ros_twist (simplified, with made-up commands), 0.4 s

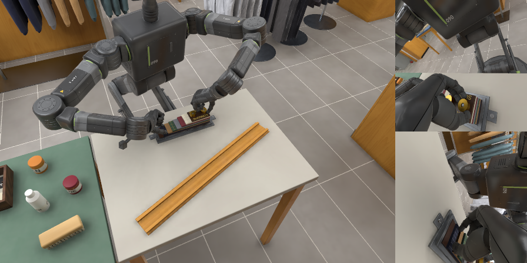R 366 -186 33, 16 60 -78, -96 26 0, 13, tips 14 27 124, 15 67 125, 6 43 73, -10 41 65, -21 40 59. L 416 -6 71, -1 0 -100, 89 45 -1, 25, tips 15 -27 125, 24 -67 126, 6 -67 126, -10 -41 66, -21 -39 59. Base. Camera 1026 -527 872, -50 40 -76, 63 78 0

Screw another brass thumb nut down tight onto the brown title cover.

right_twist: {linear: {x: 0.000, y: 0.000, z: 0.000}, angular: {x: 0.00, y: 0.00, z: 0.00}}
right_gripper: {position: 0.013}
right_thumb: {thumb_x: 0.000, thumb_y: 0.000, thumb_z: 0.000}
right_index: {index_x: 0.000, index_y: 0.000, index_z: 0.000}
right_middle: {middle_x: 0.000, middle_y: 0.000, middle_z: 0.000}
right_ring: {ring_x: 0.000, ring_y: 0.000, ring_z: 0.000}
right_little: {little_x: 0.000, little_y: 0.000, little_z: 0.000}
left_twist: {linear: {x: -0.001, y: -0.001, z: -0.002}, angular: {x: 0.00, y: 0.00, z: -0.07}}
left_gripper: {position: 0.004}
left_thumb: {thumb_x: 0.003, thumb_y: -0.039, thumb_z: -0.014}
left_index: {index_x: -0.002, index_y: 0.018, index_z: -0.007}
left_middle: {middle_x: 0.000, middle_y: 0.019, middle_z: -0.009}
left_ring: {ring_x: 0.000, ring_y: 0.000, ring_z: -0.008}
left_little: {little_x: -0.001, little_y: -0.003, little_z: -0.005}
cmd_vel: {linear: {x: 0.000, y: 0.000}, angular: {z: 0.000}}
